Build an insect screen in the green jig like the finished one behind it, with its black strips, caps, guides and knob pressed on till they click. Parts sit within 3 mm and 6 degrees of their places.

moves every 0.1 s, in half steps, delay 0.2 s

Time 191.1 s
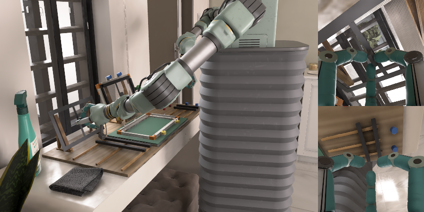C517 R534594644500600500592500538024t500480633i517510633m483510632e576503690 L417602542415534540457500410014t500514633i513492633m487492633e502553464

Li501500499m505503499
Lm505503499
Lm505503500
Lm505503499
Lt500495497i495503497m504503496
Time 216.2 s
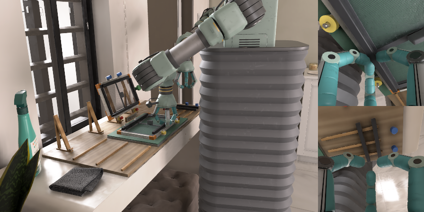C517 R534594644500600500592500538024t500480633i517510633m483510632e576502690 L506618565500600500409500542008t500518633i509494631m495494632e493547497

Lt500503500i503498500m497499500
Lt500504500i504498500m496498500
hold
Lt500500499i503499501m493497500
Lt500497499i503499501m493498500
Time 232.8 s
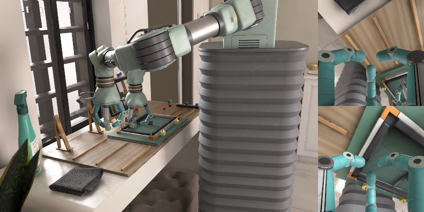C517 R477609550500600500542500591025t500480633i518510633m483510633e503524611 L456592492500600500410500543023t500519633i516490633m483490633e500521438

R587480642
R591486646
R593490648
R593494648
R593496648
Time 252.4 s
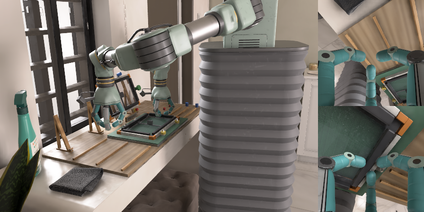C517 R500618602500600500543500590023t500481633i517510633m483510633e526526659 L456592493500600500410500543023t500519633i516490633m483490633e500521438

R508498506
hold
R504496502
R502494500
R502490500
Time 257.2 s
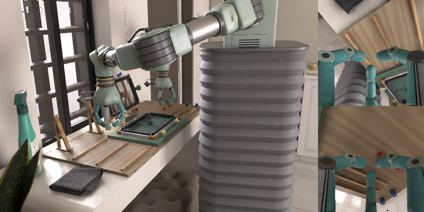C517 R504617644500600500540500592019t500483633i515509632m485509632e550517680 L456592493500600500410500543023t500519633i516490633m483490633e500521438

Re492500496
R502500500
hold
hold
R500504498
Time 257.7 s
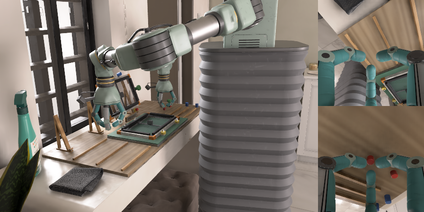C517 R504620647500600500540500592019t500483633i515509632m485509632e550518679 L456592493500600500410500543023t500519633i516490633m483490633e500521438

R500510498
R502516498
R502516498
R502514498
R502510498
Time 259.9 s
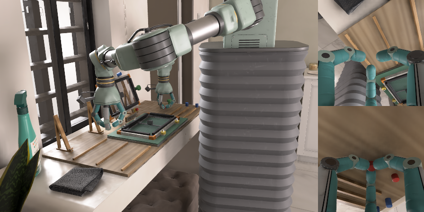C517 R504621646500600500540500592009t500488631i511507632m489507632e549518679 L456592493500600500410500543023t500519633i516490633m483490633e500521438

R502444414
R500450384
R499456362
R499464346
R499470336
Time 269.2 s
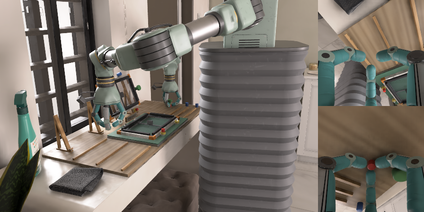C517 R512624660500600500540500592018t500483632i515508632m485508632e559517684 L456592493500600500410500543023t500519633i516490633m483490633e500521438

Rt500504500i496498500m503498500
Rt500505500m504498500
Rt500505500i496498500m504498500
Rt500499500i499500500m501500500
Rt500507494i489493491m511494491
Rt500516488i479488480m521488481
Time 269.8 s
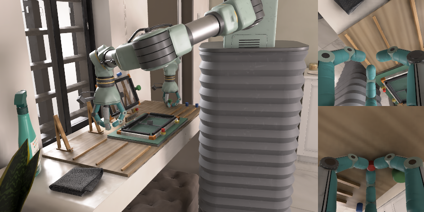C517 R512624660500600500540500592012t500487633i512507633m487507633e559517684 L456592493500600500410500543023t500519633i516490633m483490633e500521438

R502496498t500521482i474485471m526485472
R502486498t500520484i474485474m525486474
R502472496
R502456488t500520483
R505446474
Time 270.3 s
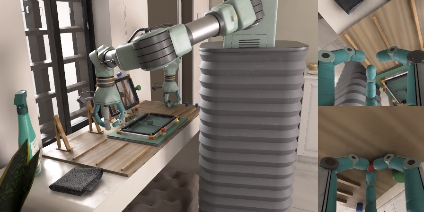C517 R512624660500600500540500592009t500488632i511506631m489506631e559517684 L456592493500600500410500543023t500519633i516490633m483490633e500521438

R507442448500502500500
R508444422500504500500
R508450394500506500500
R511456372500508500500
R513464354500510500500e425510466
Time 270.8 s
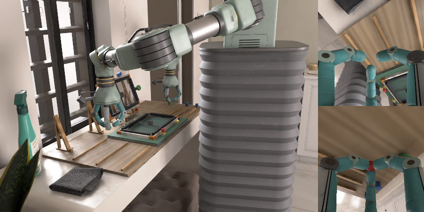C517 R513613652499600500541500591009t500488632i511506632m489506631e559513685 L456592493500600500410500543023t500519633i516490633m483490633e500521438

R513472344500510500500
R515480338500510500500
R515486336500510498500
R515492336500512498500
R515498338500512500500
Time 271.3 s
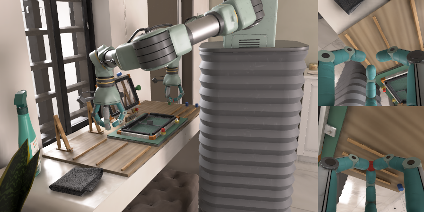C517 R515607621499600500547500588009t500488632i511506632m489506631e542517675 L456592493500600500410500543023t500519633i516490633m483490633e500521439

R515504348498510500500
R515508360498508500500
R512514382498506500500
R510520404500506500500
R509526434
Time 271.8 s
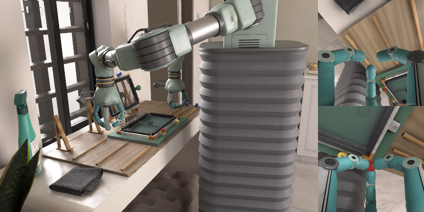C517 R517608590500600500553500585009t500488632i511506632m489506631e523528654 L456592493500600500410500543023t500519633i516490633m483490633e500521438

R507526460
R506520482
hold
R502502500
hold
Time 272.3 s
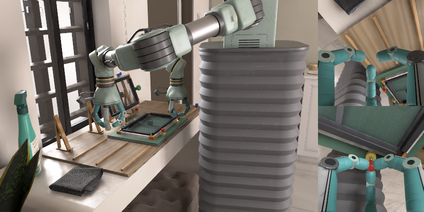C517 R518613578500600500555500584009t500488632i511506632m489506631e519534645 L456592492500600500410500543023t500519633i516490633m483490633e500521438

hold
hold
hold
R502498504
hold
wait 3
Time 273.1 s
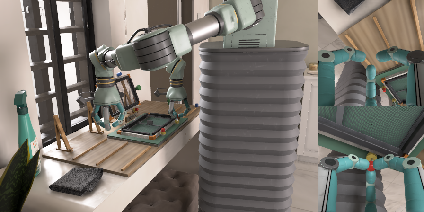C517 R518613578500600500555500584009t500488632i511506632m489506631e519534645 L456592493500600500410500543023t500519633i516490633m483490633e500521438

R502502502500500502500
R502506502
R502510502
R502510502
R502510500
R502512500t500520482i475484474
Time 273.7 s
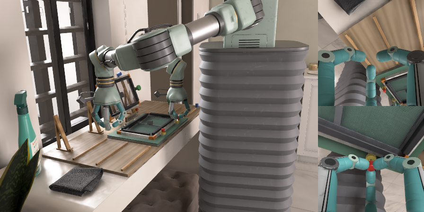C517 R518615578499600500555500584009t500488632i511506632m489506631e520535645 L456592493500600500410500543023t500519633i516490633m483490633e500521438

R500514502
R500516502
R502516502
R502518502
R502518502
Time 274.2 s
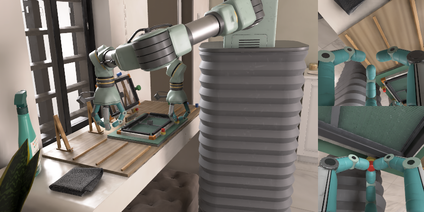C517 R518617578499600500555500584009t500488631i511507631m489506631e520536645 L456592493500600500410500543023t500519633i516490633m483490633e500521438

Rt500520483i474485473
R502510502
R502502502
R502498502
R502496502
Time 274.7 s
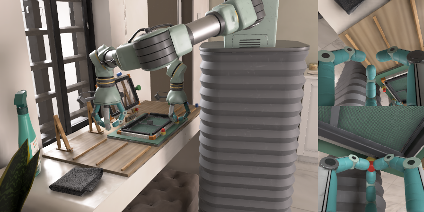C517 R518617578499600500555500584009t500488631i511507631m488506631e520537645 L456592493500600500410500543023t500519633i516490633m483490633e500521439

R502494502
hold
hold
hold
Rt500516487i479488480m521488481
Rt500506496i492495495m508495495
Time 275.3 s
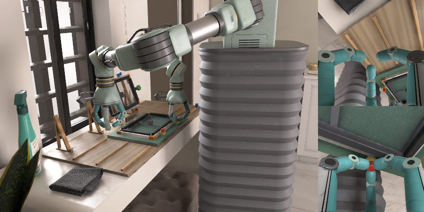C517 R518617578499600500555500584009t500488632i511507632m489506631e520536645 L456592493500600500410500543023t500519633i516490633m483490633e500521438

Rt500499500i500500501m500500501
Rt500498500i502501500m498501500
Rt500497499i502502499m497502499
Rt500496499i503502499m497502499
Rt500496500i503502500m497502500
Rt500497501
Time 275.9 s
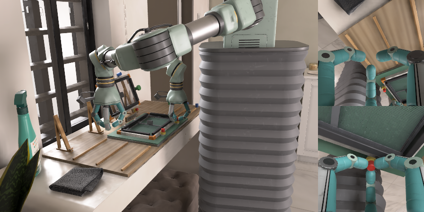C517 R518617578499600500555500584015t500485632i513508632m486507631e520536645 L456592493500600500410500543023t500519633i516490633m483490633e500521438

R502496500m499501501
R504484502
R506468506i501500500
R515456528
R523454556500498500500
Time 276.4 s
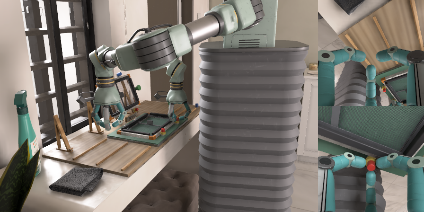C517 R518616578499600500555500584021t500481632i516510632m484509632e520535645 L456592493500600500410500543023t500519633i516490633m483490633e500521438

R538460589500496500500
R548468615500492500500e564446605
R557478633500490500500
R561484643500490500500
R565492647500490500500
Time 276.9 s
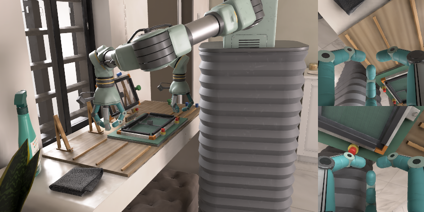C517 R524608593499600500553500585022t500481632i516510632m484509632e529526662 L456592493500600500410500543023t500519633i516490633m483490633e500521438

R565496647500490500500
R565502647500490500500
R563506647500490498500
R563514647500490498500
R561522645502490498500
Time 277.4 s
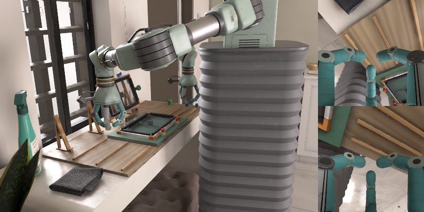C517 R536607623499600500546501589022t500481632i516510632m484509632e560515684 L456592493500600500410500543023t500519633i516490633m483490633e500521438

R557532635502492500500
R552538619502492500500e608484514
R540544589e570496507
R527544559
R513532530
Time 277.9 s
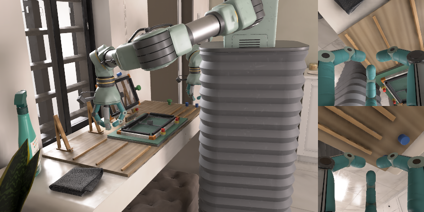C517 R548613651500600500540500591022t500481632i516510632m484509632e587509690 L456592493500600500410500543023t500519633i516490633m483490633e500521439

hold
R502504502
hold
hold
hold
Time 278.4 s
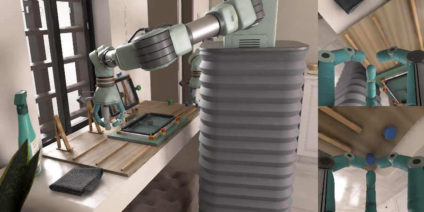C517 R550619657500600500540500592022t500481632i516510632m484509632e588510690 L456592493500600500410500543023t500519633i516490633m483490633e499521439

hold
R502498496
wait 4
R502504498
R502510496
R502516498
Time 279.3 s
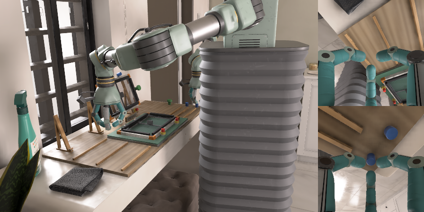C517 R550619656500600500540500592022t500481632i516510632m484509632e588510690 L456592493500600500410500543023t500519633i516490633m483490633e500521439

R502516498
R500512500500500502500
R500508500
hold
R502500498
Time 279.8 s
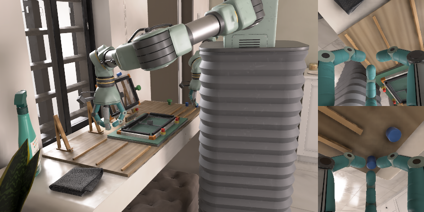C517 R550622656500600500540500592022t500481632i516510632m484509632e586512690 L456592493500600500410500543023t500519633i516490633m483490633e500521439

hold
hold
Rt500505500i496498500m504498500
hold
Rt500505500i496498500m504498500
Rt500501500i498499500m504498500
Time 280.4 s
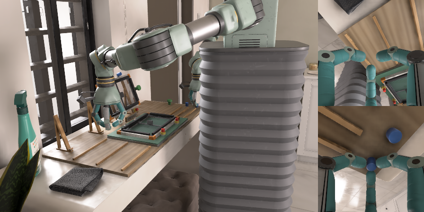C517 R550622656499600500540500592016t500484632i514508632m486508633e586512690 L456592493500600500410500543023t500519633i516490633m483490633e500521439

Rt500503497i494496496m506497496
Rt500512491i483490486m517490486
Rt500519485i475486475m524486475
Rt500520483i474485472m526485472
R502492498i474485473
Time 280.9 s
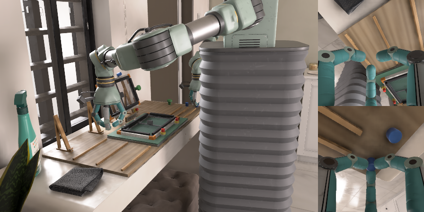C517 R550622656499600500540500592012t500486632i512507632m488507632e586512690 L456592493500600500410500543023t500519633i516490633m483490633e500521439

R502480498t500520484
R496466492
R486454484
R469450469500498500500
R449450453500496500500
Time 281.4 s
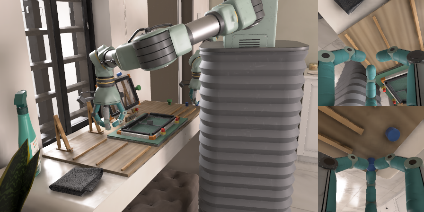C517 R550618655499600500540500592012t500486632i512508632m488507632e587511690 L456592493500600500410500543023t500519633i516490633m483490633e500521439

R431456433500492498500
R412460420500490500500
R398466406500488500500
R390470398500488500500e351518461
R386476392500486500500e341516447
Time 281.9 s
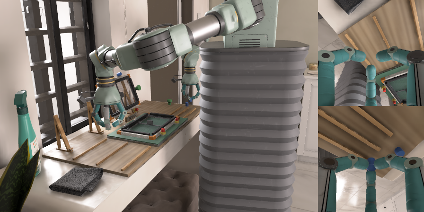C517 R535610643499600500535500594012t500486632i512508632m488507632e573513688 L456592493500600500410500543023t500519633i516490633m483490633e499521439

R384480390500486500500
R382482388500486500500
R380486388500486500500
R382490388500486500500
R382492388500486502500
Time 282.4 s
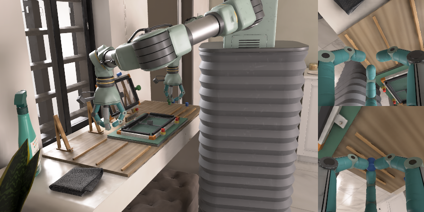C517 R510606620500600500526500597012t500486632i512508632m488507632e542516675 L456592493500600500410500543023t500519633i516490633m483490633e500521438

R382494388498486502500
R382498390498484502500
R382500390500484502500
R382504390500486500500
R386508394500488502500
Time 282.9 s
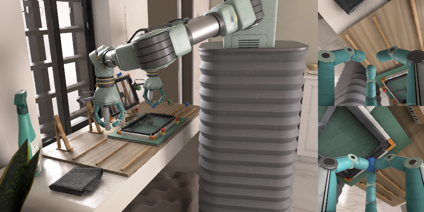C517 R485606598500600500515500599012t500486632i512508632m488507632e518518653 L456592493500600500410500543023t500519633i516490633m483490633e500521438

R394512402500488502500
R408516416500490502500
R423518430500492502500
R443522447
R463526467
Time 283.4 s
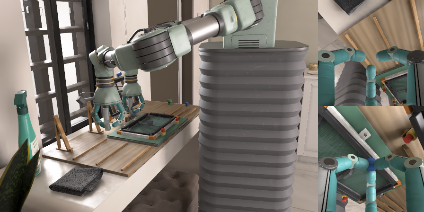C517 R464609578500600501507499600012t500486632i512508632m488507632e506522627 L455592492500600500410500543023t500519633i516490633m483490633e500521438

R484522482498498502500
R494514494
hold
hold
hold
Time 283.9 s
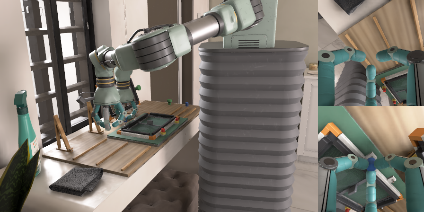C517 R459613573500600500506500600012t500486632i512508632m488507632e505525619 L456592493500600500410500543023t500519633i516490633m483490633e500521438

hold
hold
R504498504
R504496506
hold
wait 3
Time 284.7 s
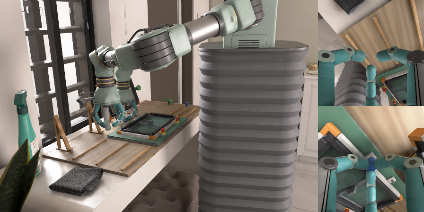C517 R459613573499600500506500600012t500486632i512508632m488507632e505525620 L456592493500600500410500543023t500519633i516490633m483490633e500521438

R504504502502500500500
R504508502
R504512502504500498500
R504512502
R504512502
R504512502
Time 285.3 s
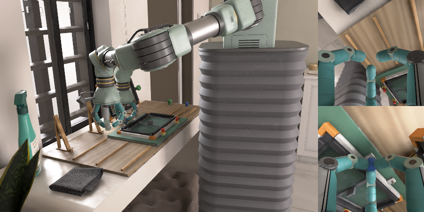C517 R459615574500600502506498600012t500486632i512508632m488507632e505526618 L456592493500600500410500543023t500519633i516490633m483490633e500521438

R502516502
R504522502
R504526502
R504534502
R504534502
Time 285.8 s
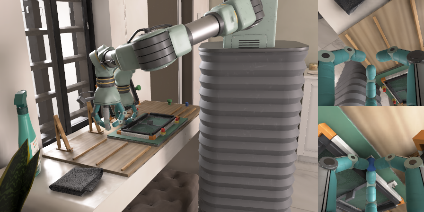C517 R459617574500600502506498600012t500487631i513508632m488507632e505528617 L456592493500600500410500543023t500519633i516490633m483490633e500521438

hold
R504520502
R504510504
R504502504
R504496502
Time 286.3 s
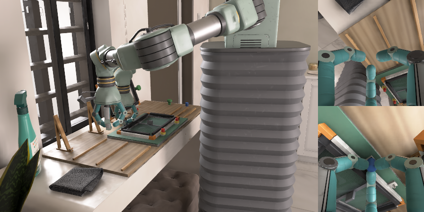C517 R459618573500600502506498600012t500487631i512508631m487508631e505528616 L456592493500600500410500543023t500519633i516490633m483490633e499521439

R504496502
R504496502
hold
hold
hold
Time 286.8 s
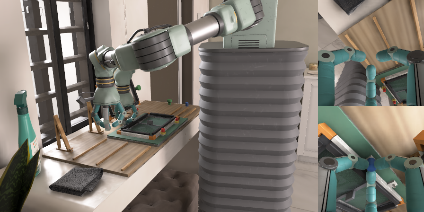C517 R459617574500600502506498600012t500487631i512508632m488507632e505528617 L455592493500600500410500543023t500519633i516490633m483490633e500521438

hold
Rt500511492i485491488m515491488
Rt500500499i499500500m501500500
Rt500498500i501501500m499501500
Rt500497500i502501500m498502500
Rt500497500i503501500m497502500
Ri502501500
hold
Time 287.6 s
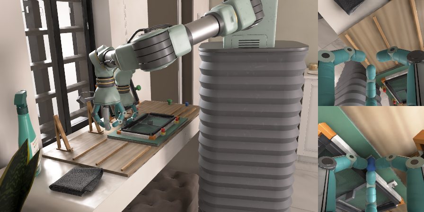C517 R459617574500600502506498600017t500483631i514509632m486509632e505527617 L456592493500600500410500543023t500519633i516490633m483490633e500521438

Rt500499501
R504488502t500499501i501500500
R506472504t500499501
R516458518
R535450539
R559454567
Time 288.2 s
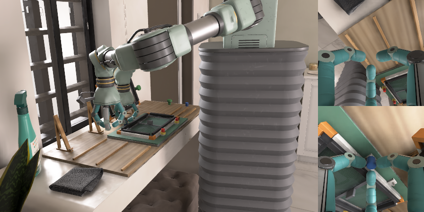C517 R459614574500600502505498600021t500481633i516510632m484509632e505525619 L456592493500600500410500543023t500519633i516490633m483490633e500521438

R582460592498500500500
R598470610
R607476620
R613482624
R613488626
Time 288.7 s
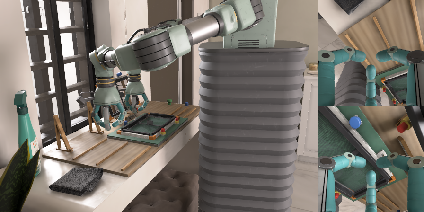C517 R475607592500600501505499600021t500481633i516510632m484509632e512518644 L456592493500600500410500543023t500519633i516490633m483490633e500521438

R615492626
R615496628
R615498628
R613502628
R613506626
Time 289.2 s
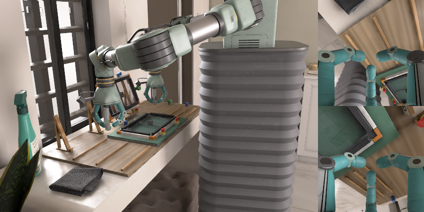C517 R497606618500600501505499600021t500481633i516510632m484509632e533513669 L456592493500600500410500543023t500519633i516490633m483490633e500521438

R613510626
R613514624498500500500
R613520624
R609526620
R602536612
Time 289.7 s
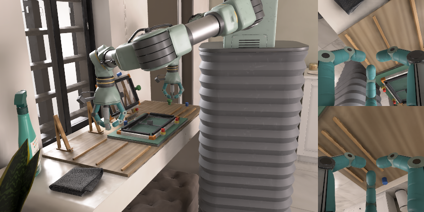C517 R520608644500600500506500600021t500481633i516510632m484509632e562510686 L456592493500600500410500543023t500519633i516490633m483490633e500521438

R584542592
R561546567
R537538539
R518524520
hold
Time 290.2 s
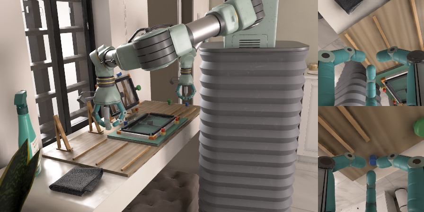C517 R536617662500600500505500600021t500481633i516510632m484509632e580510690 L456592493500600500410500543023t500519633i516490633m483490633e500521439

hold
hold
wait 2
R500498496
R500498494
hold
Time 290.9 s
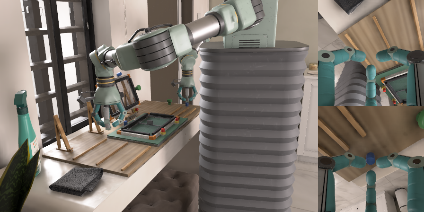C517 R537618663500600500506500600021t500481633i516510632m484509632e581511690 L456592493500600500410500543023t500519633i516490633m483490633e500521439

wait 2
R502496498
hold
R502498498
R502504498
R502510498
R502516498
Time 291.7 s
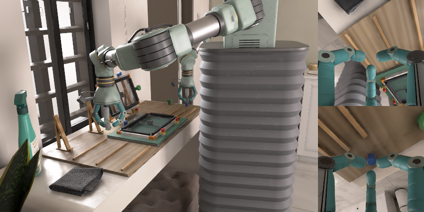C517 R537618663500600500505500600021t500481633i516510632m484509632e580511690 L456592493500600500410500543023t500519633i516490633m483490633e500521439

R502516500
R502514500
R502508500
hold
hold
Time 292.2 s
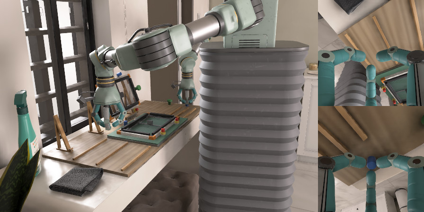C517 R537622663500600500505500600021t500481633i516510632m484509632e579512689 L456592493500600500410500543023t500519633i516490633m483490633e500521439

R500498498
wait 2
Rt500505500i496498500m504497500
hold
Rt500505500i496498500m504498500
Rt500500499i500499500m501500500
